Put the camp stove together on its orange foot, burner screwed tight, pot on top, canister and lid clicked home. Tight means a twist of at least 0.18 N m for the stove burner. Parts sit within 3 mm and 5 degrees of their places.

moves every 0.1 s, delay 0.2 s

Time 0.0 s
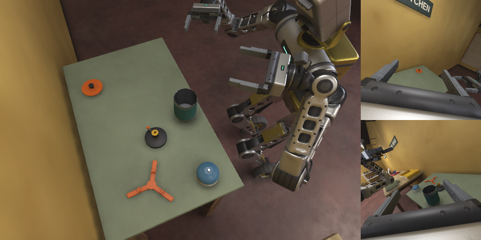C560 R519666446475507403404514526110e570721516 L536624363406507533533501594110e581681306

hold
B500500503
B500500512
B500500524
R500500499 B500500536
L501500499 B500500547
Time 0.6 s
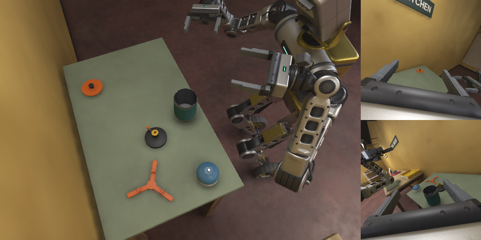C560 R518666442479507403404514522110e567721514 L538624360405507530530501595110e586681305

R500500499 B500500556
B500500564
B500500570
B500500574
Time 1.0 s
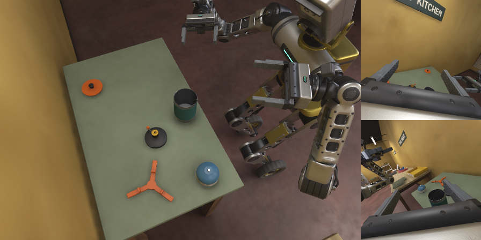C560 R517666426493507401401514508110e557721506 L548624348402507516516501599110e600681300

L500500499 B500500576
B500500576
B500500574
R500500500 B500500570
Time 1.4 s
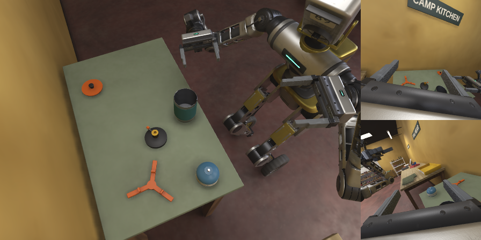C560 R519666400515507401402514486110e540721488 L567624331400507493494501600110e628681297

B500500564
B500500557
B500500548
L499500501 B500500538
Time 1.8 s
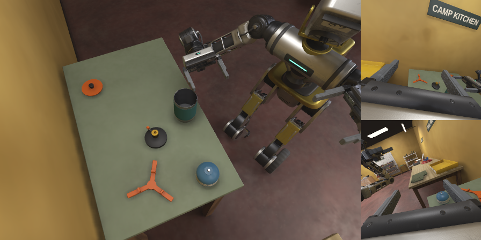C560 R527666376538507408408514464110e527721464 L590624320405507471471501596110e661681301

B500500527
R499500501 B500500514
L499500500 B503500500
R499500501 B512500483
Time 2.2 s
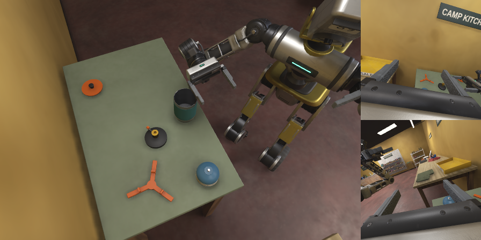C560 R532666367545507411411514456110e524721455 L599624317407507463463501593110e670681304

B526499465
R498501500 L497501499 B537498450
B544498442
B544498442
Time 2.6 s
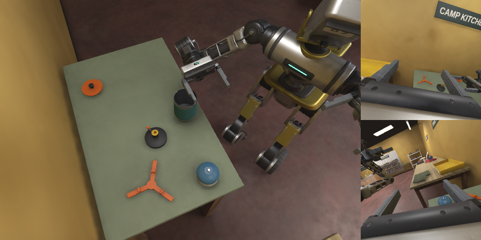C560 R523666369539507408408514463110e522721456 L586624314405507470470501595110e661681299

B538498450
B527499463
B513500481
R502499500 L503499500
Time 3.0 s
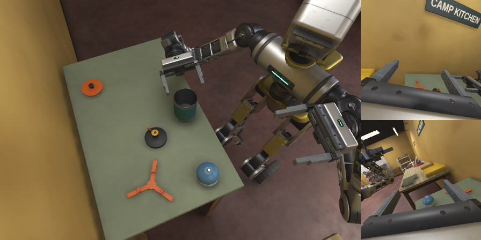C560 R502666375523507403404514478110e516721461 L555624310401507486486501599110e626681282

R502499499
hold
hold
hold
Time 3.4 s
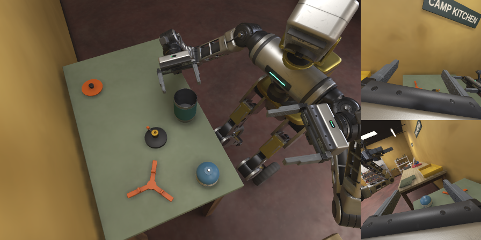C560 R501666376521507403403514480110e515721462 L553624310401507487487501599110e619681280

R498502501500500501500 L498503501
R495505502499501503500 L495507504500501499500
R490511505498502506500 L488515509500503497500
R484518509496503510500 L481524513499504495500
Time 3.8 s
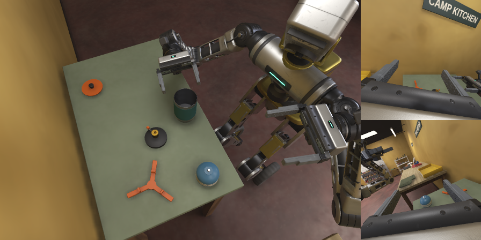C560 R500667376521507402403512480110e515721462 L552625311401508488488501599110e619681280

R478525512495504513500 L474534517499506494500
R475528513495505515500 L470539520499507493500
R474528513495505516500 L469541522499507492500
R476526513496504515500 L469541522498507492500
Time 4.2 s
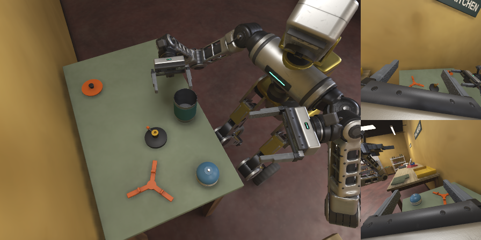C560 R492675380515504401401496485110e521726464 L543637316401515495495503600110e616686281

R483519509497503511500 L469542521499507492500
R489512505498503507500 L469542521499507492500
R494506503 L469542522499507493500
L469542522499507493460
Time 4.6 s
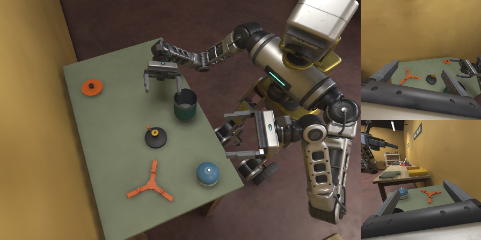C560 R483685385509500400403476491110e528730464 L529655326404527505506505600110e610694285

R500500500 L469542521499507492460
L470541521499507492460
L470541521499507492500
L470541521499507492500
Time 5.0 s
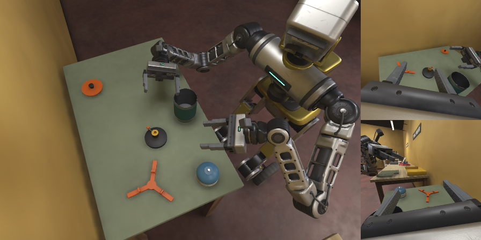C560 R482686385508500400404475492110e529731464 L513676337409539516519505598058e602703292

L470541521499507492500
L470541521498507493500
L470541521498507493500
L470541521499507492500
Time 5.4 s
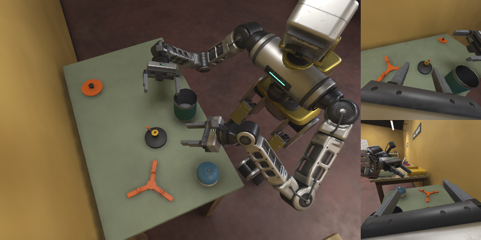C560 R482686385508500400404475492110e529731464 L501692345416549523529504596058e596707297

L470540521499507492500
L471539520499506493500
L474534517499505494500
L479527514500505495500
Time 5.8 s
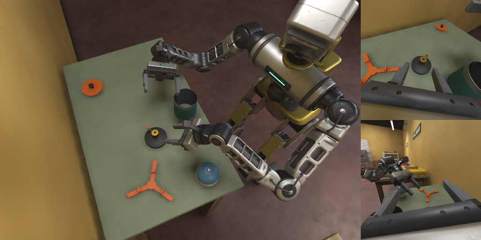C560 R482686385508500400404475492110e529731464 L488710355425559531539502592058e587709305

L487517509500503497500
L493509504500501498500
hold
hold
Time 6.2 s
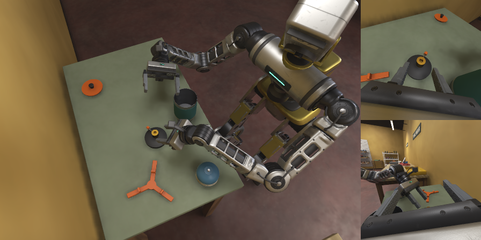C560 R482686385508500400404475492110e529731464 L480721360431564534545500589058e580709313

hold
hold
L498502501
L495504502
L490509505
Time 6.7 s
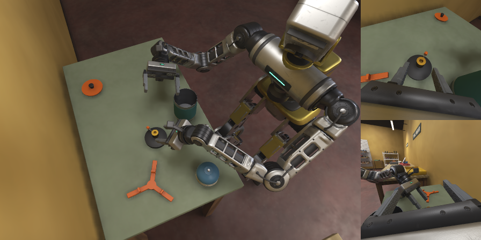C560 R482686385508500400404475492110e529731464 L479722360432564534545500589058e580709313

L486512507
L485514508
L486513507
L490509505
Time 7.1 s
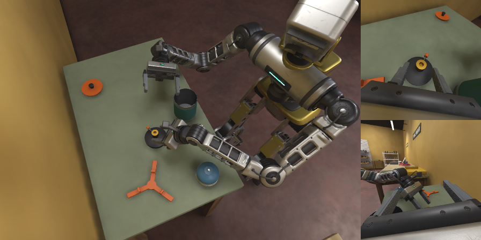C560 R482686385508500400404475492110e529731464 L475726362432564534545500589058e577709316

L495505503
hold
hold
L500500500499500500460
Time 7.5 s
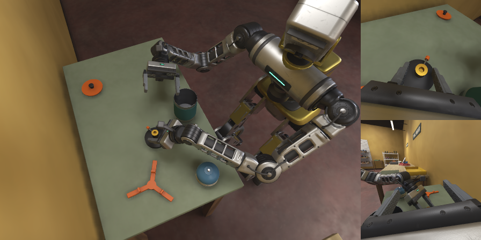C560 R482686385508500400404475492110e529731464 L471729364432564534545500589058e575708320

L500500500499500500460
L500499500500500500460
L500500500500500500490
L500500500500500500490
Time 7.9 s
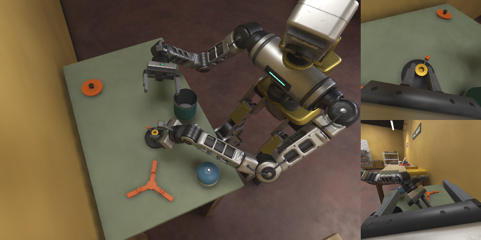C560 R482686385508500400404475492110e529731464 L471729364432565534545501589027e575708320

L500500500500500500490
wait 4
R500500497 L500497500
R501500492 L500494500
R502500482 L500488500501500500500
R503500473e495502483 L500483500503499500500
R503500471 L502480499506497498500
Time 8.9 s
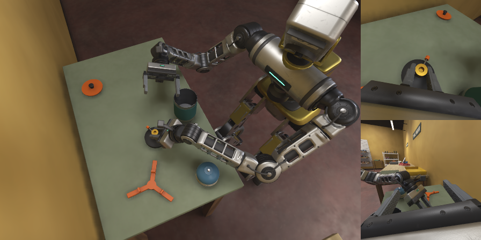C560 R482686383508500400404475492110e528731463 L471728364432565534545500589027e574708320

R502500474 L503480498510496496500
R501500483 L504483498513494495500
R500500492 L504486497515493495500
L505487497516493494500
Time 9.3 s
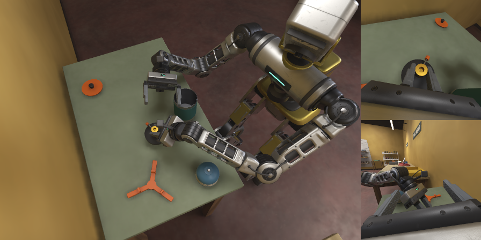C560 R484686371508500400404475492110e526732457 L472719364432563538540488591027e574706319

L505487497516493494500
L505488497516492494500
L504488497516492494500
L504487497516493494500
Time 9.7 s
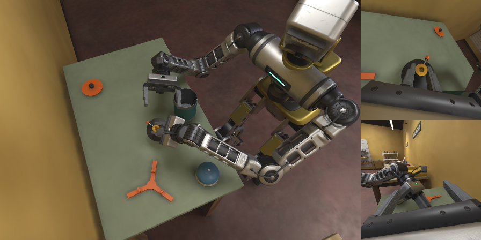C560 R484686370508500400404475492110e526731455 L474714363433559545528463589027e575707318

L504487497516493494500
L505487497516493494500e503506503
L505486497516493494500
L504486497516493494500
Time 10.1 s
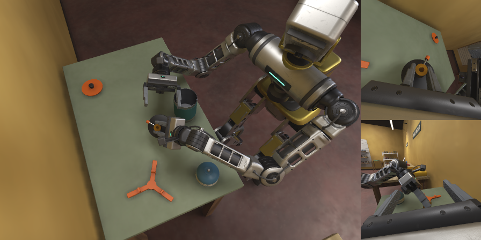C560 R484686370508500400404475492110e526731455 L476707361433553552512438577027e577710318

L504487496516492493500
L504487497516492494500
L504487497516493494500
L504487496516493494500
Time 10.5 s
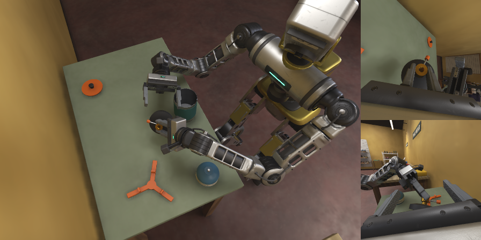C560 R484686370508500400404475492110e526731456 L478701359431546557496420560027e578712318

L504486496516493494500
L504486496516493494500
L504486497516493494500
L504487497516492494500
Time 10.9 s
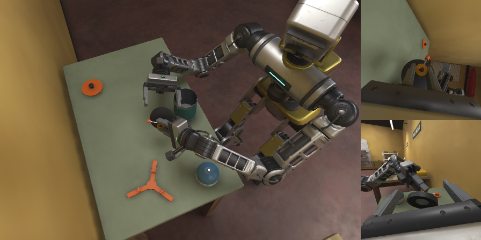C560 R484686370508500400404475492110e526731455 L480696358429538559483409538027e579714319

L504486496516492494500
L504487495516493494500
L503488496514494495500
L502491497511495496500
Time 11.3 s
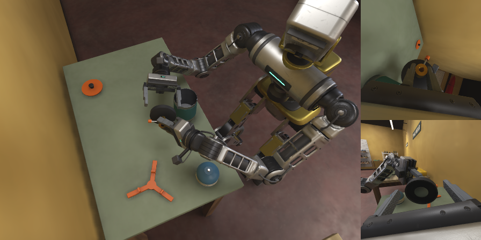C560 R484686370508500400404475492110e526731455 L482690356425530559471405512027e581716320

L502493498508496497500
L501496499505498498500
hold
hold
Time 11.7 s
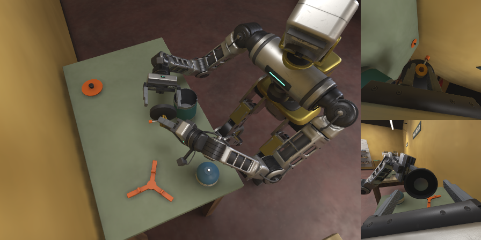C560 R484686370508500400404475492110e526731455 L483687355423526558466406498027e581717321

hold
R501500497
R501500493500499501500
R501500487
R501501482
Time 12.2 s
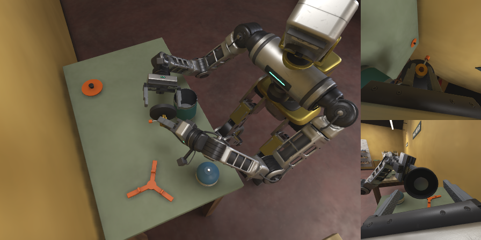C560 R484686369508500400404475492110e526731455 L483687355423526559466406498027e581717321

R501500481
R502500484
R501500491
R500500497
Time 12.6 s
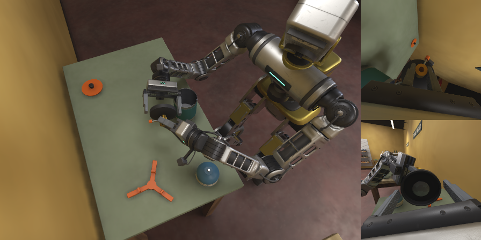C560 R484686361509500400404474491110e524731451 L483687355423526559466406498027e581717321

hold
hold
R500500500500500499460
R500500500500500500460
R500500500500500500460
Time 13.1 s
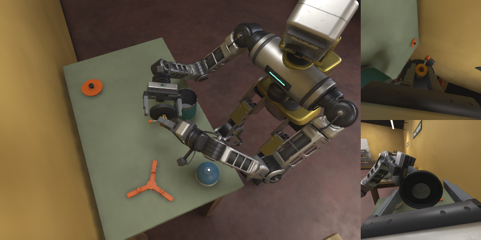C560 R484686360509500400404474491110e524731450 L483687355423526559466406498027e581717321

R500500500500500500490
R500500500500500500490
R500500500500500500490
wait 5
L500500500500499500531
hold
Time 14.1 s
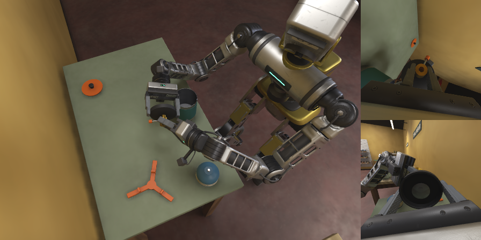C560 R484686360509500400404474491095e524731450 L483687355423526559466406498027e581717321

hold
hold
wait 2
L501500499
L503499498e500502502
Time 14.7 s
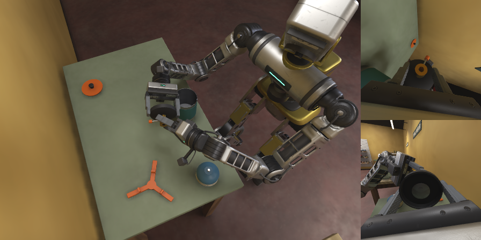C560 R484686360509500400404474491095e524731450 L483687355423526558466406498058e581717321

R500499503 L507498494
R500498506 L513496489499501501500
R500494509502500501500 L516497482497501502500
R499487510505499503500 L515501477494501504500
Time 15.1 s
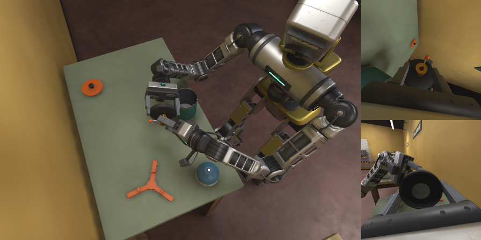C560 R484686361509500400404474491095e524731451 L486686352423526558467406498058e583718320

R499477509508499505500 L512505475491502506500
R500467505512499506500e466469501 L508510472487503507500
R501462501515499507500e461460495 L505513471485504509500
R503462498516498508500 L503514470484504510500
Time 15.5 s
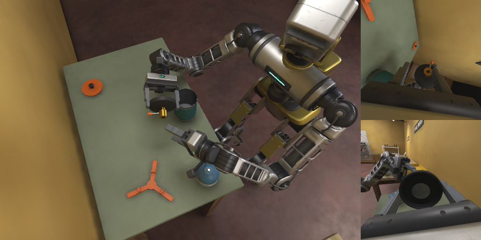C560 R484676365510513401406469487095e514722453 L491688341422528557475404512058e589719314

R508468492516498508500 L503514470484504510500
R516478484516498507500 L503514470484504510500
R523489476516497507500 L504514472484504510500
R528497469516496507500 L506514474484504510500
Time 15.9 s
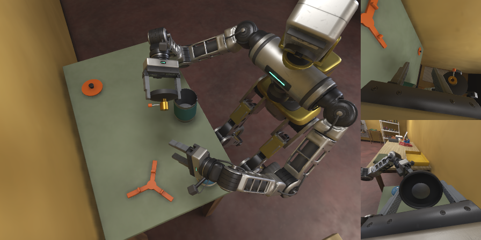C560 R487664362510535407410464477095e502707450 L492693330422529555489407534058e593719310

R531502466517495507500 L511515479484503510540
R533503465517495507500e496470456 L517516486484503510540e520511498
R532503466517495507500 L522517493484504510531e524513500
R532503466517495507500 L525518497484504509500e528513501
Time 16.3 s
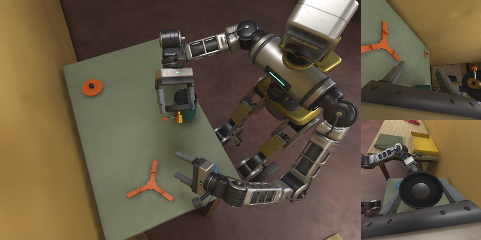C560 R499663348510559420416463462095e495691436 L496700319420530552505417556094e599719306

R532503466516496507500e508463460 L527517499485504509500
R532503467516495507500e511458463 L527517499485504510500
R528508470517495506500e514458468 L527517499484504510500
R524516476517495506500e516467472 L527518499484504510500
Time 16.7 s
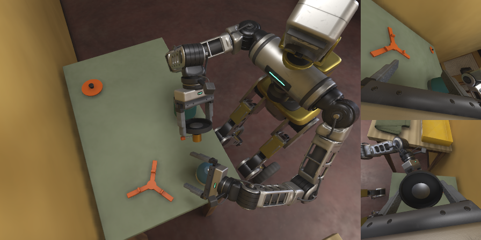C560 R513665333507579439423466446095e497676417 L508707318419531549519434573110e611725306

R518527483516494505500e514479479 L526518498484504510500
R511538490516494503500e512494482 L526518499484504509500
R507544495517494503500e511500484 L527517499484504509500
R506548498517493503500e510502486 L527517499485504510500
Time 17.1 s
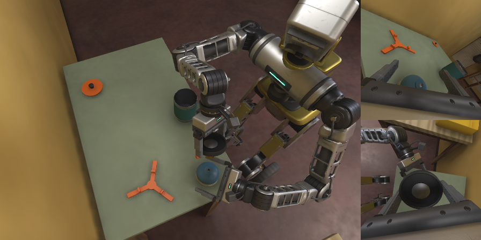C560 R523674324504593462430476432095e504662404 L519715317417530546532458585110e626730308

R505546499516493503500e511505485 L526517498485504510500
R504544499515494503500e513507483 L525517499485504509500
R504536499513495502500e513502484 L521514499487503508500
R503525499509497502500e510499489 L516511499490502506500
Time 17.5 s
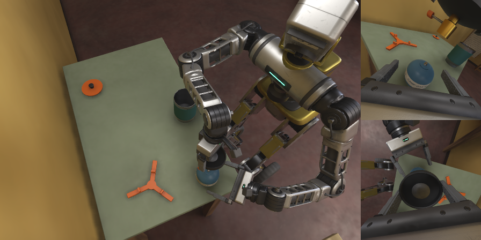C560 R525695323503599488439492422095e508663397 L531723317415528544542484590110e641732312

R501513499505498501500 L510506500494502504500
R500505500 L505503500497501502500
hold
hold
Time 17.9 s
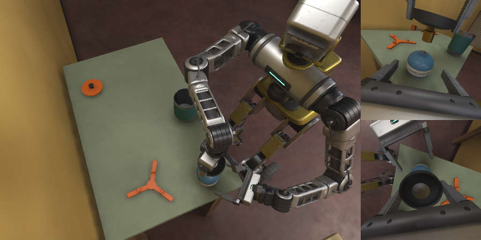C560 R526704322501600500442501418095e513664392 L538727316414527543545500589110e650732317

hold
R500500500 L498501501
R500502500 L494502503
R500504500 L488504507
R500505500 L482506510500500499500
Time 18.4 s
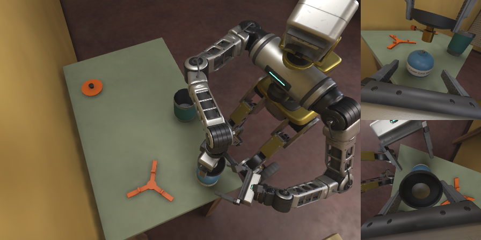C560 R526705322501600500442500418095e513664392 L537727317414527543545500589110e649732317

R500507500 L478506511
R500508500 L478507511
R500507500500500501500 L482506510
R500505500 L486505507
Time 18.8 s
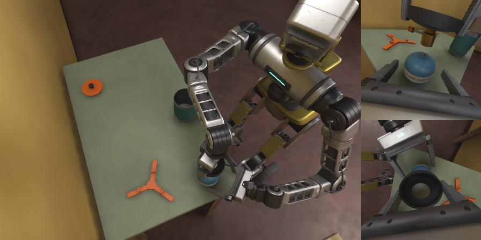C560 R526707322501600500442500418095e513665392 L530729320414528543545500589110e643734317

R500503500 L492502504
R500502500 L497501501
hold
R500500500
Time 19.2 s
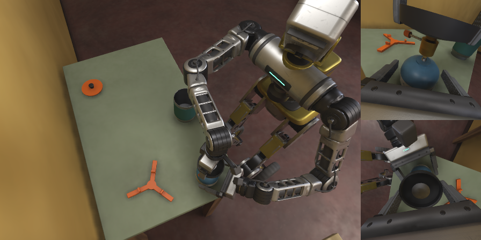C560 R526709322500600500442500418095e513666392 L524731324414528543545500589110e638735318

L500500500500500500460
L500500500500500500460
L500500500500500500460
L500500500500500500490
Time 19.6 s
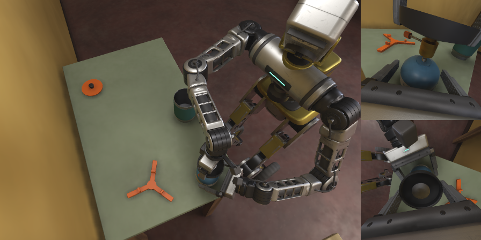C560 R526710322500600500442500418095e512666392 L524731324414528543545500589092e638735318

L500500500500500500490
L500500500500500500490
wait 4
R500501500
R500503501
R500506501
R500508501
R500507500
